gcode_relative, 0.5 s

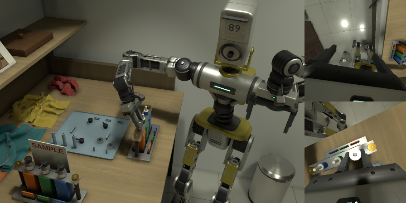R 331 -295 178, -9 41 -91, 98 20 0, 32. L 369 236 443, 0 0 -100, 0 -100 0, 110. Base. Camera 1176 293 977, -71 -44 -55, -54 84 4

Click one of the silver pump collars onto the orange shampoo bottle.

T1 G91 G1 X1.7 Y1.8 Z-1.2 A0.0 B0.0 C0.0 S26.2
